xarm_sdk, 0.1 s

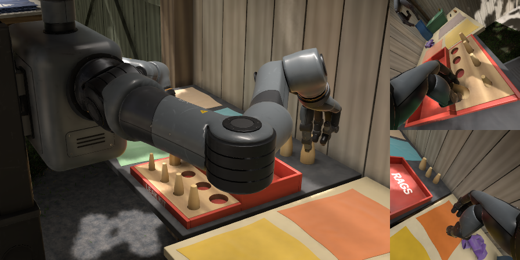R 518 -259 236, 0 0 -100, 94 35 0, 34, tips 17 21 124, 26 72 125, 6 72 125, -13 40 67. L 397 169 73, 1 2 -100, -21 98 1, 19, tips 16 -29 124, 25 -65 125, 6 -63 124, -14 -43 57. Base. Camera -249 -1027 722, 47 79 -40, 86 -51 0
right.set_servo_cartesian([517.7, -258.9, 236.1, 179.9, -0.1, 110.2])
right.set_gripper_position(305)
right.move_thumb(17.0, 21.1, 123.6)
right.move_index(25.8, 72.1, 124.7)
right.move_middle(5.6, 72.0, 124.8)
right.move_ring(-13.1, 40.2, 66.6)
left.set_servo_cartesian([397.5, 169.0, 73.1, 179.2, 0.5, -167.8])
left.set_gripper_position(165)
left.move_thumb(16.4, -29.0, 123.8)
left.move_index(25.2, -65.2, 124.9)
left.move_middle(5.6, -62.9, 124.3)
left.move_ring(-13.6, -43.1, 56.8)
base.move(0.0, 0.0, 0.0)

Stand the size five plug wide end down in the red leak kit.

right.set_servo_cartesian([517.7, -259.1, 236.0, 179.9, -0.1, 110.2])
right.move_thumb(16.3, 20.5, 123.5)
right.move_index(25.9, 72.1, 124.6)
right.move_ring(-13.3, 40.2, 66.7)
left.set_servo_cartesian([397.6, 169.0, 69.0, 179.2, 0.6, -167.8])
left.set_gripper_position(36)
left.move_thumb(18.1, -39.5, 121.4)
left.move_index(24.2, -57.6, 122.9)
left.move_middle(5.6, -58.6, 122.4)
left.move_ring(-13.5, -43.2, 56.8)
